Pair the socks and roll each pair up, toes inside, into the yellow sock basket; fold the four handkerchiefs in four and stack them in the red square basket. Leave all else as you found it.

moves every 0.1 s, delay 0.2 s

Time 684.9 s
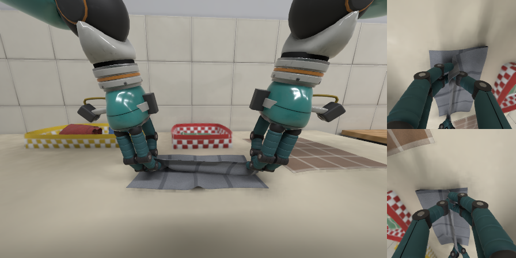C512 R529528307486596524491523403000t500497645i512502647m488504647e607447289 L477530310514596524503475597000t500505646i512496648m488497648e401443290 E497512

Rt500496500i500504499m500503499 Lt500501498i500498498m500497498
Rt500488501i500512500m500510500 Lt500509500i500490499m500489499
Rt500486502i500513500m500511501 Lt500511500i500489499m500488499
Rt500486502i500512500m500510501 L500500500t500510501i500490500m500489500
Rt500494500i500506500m500504500 Lt500505500i500495500m500495500
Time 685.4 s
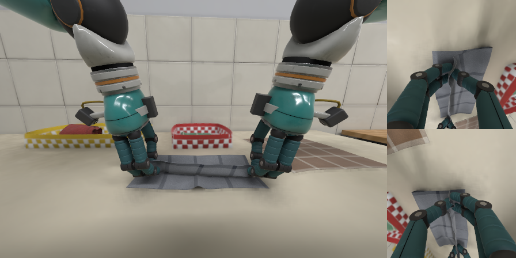C512 R529529306486596524491523403000t500491645i512508646m488509646e607448289 L477531309514596524503475597001t500510645i512491646m488492646e401443290 E497512

Rt500499500i500502500m500501500 Lt500501500
Ri500499500
R500500498 L500500497499500500500
R500500495499500500500 L500501495
R500500494 L499501493499500500500
R500500494499500500500 L499500493498500500500
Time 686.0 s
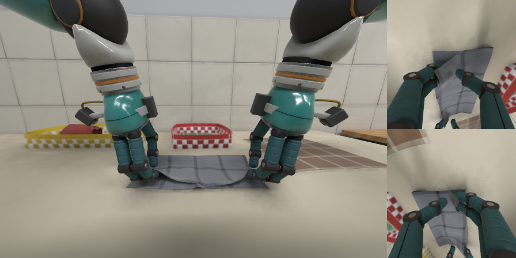C512 R529529305486596524491523403015t500483646i512515646m488515647e607448289 L477531308514596523503476597015t500516645i512485646m488484646e401443290 E497512

R500501494498500500500 L500500494
R500501494 L500501494498500500500
R500501494498500500500e498495500 L500501493
R500501494e499496500 L500500493498500500500
R499500495498500500500 L500501493
